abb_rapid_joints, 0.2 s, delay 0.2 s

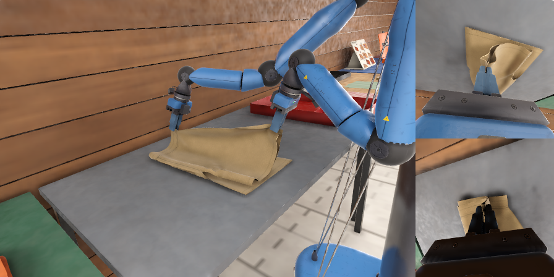R joints -1 41 58 3 -78 -145, 741 -192 100, 35 6 -94, -51 -83 -24, 9. L joints -49 -4 134 -8 -110 16, 333 -32 149, 31 -16 -94, 49 87 1, 3. Torso joints 686. Base. Camera 379 853 458, 19 -91 -36, -98 -18 -8
T_ROB_R: MoveAbsJ [-1.0,40.7,57.8,3.1,-78.2,-145.4], vmax, fine, tool0;
T_ROB_R: g_MoveTo 8.6;
T_ROB_L: MoveAbsJ [-49.0,-4.1,133.5,-7.9,-110.2,15.9], vmax, fine, tool0;
T_ROB_L: g_MoveTo 2.6;
Set_torso [685.7];
Set_base [0.0,0.0,0.0];

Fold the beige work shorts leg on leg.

T_ROB_R: MoveAbsJ [0.3,39.4,55.2,3.9,-75.0,-146.9], vmax, fine, tool0;
T_ROB_R: g_MoveTo 4.4;
T_ROB_L: MoveAbsJ [-51.9,-1.2,120.7,-5.5,-109.9,21.8], vmax, fine, tool0;
T_ROB_L: g_MoveTo 2.3;
